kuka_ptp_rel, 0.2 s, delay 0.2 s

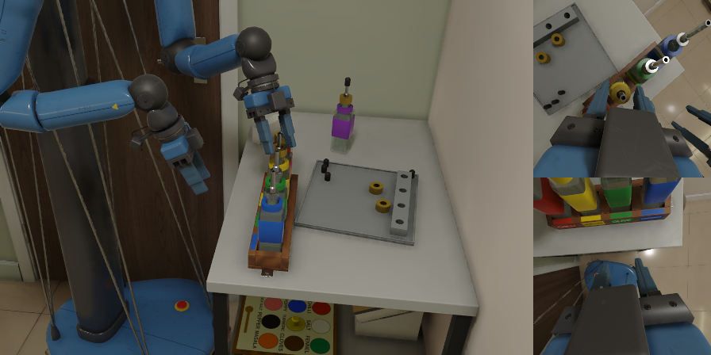R joints -21 -33 135 -1 -76 2, 311 -131 129, 40 14 -91, 32 -95 0, 45. L joints -31 -1 119 3 -89 -6, 451 -20 187, 39 -30 -87, -61 -80 0, 45. Torso joints 825. Base. Camera 771 -1067 807, -27 80 -54, 94 33 2

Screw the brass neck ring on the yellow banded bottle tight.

R: PTP_REL {A1 0.24, A2 0.07, A3 -0.06, A4 0.13, A5 -0.02, A6 -0.23}
L: PTP_REL {A1 -1.14, A2 3.65, A3 -3.31, A4 -2.26, A5 -6.42, A6 3.98}
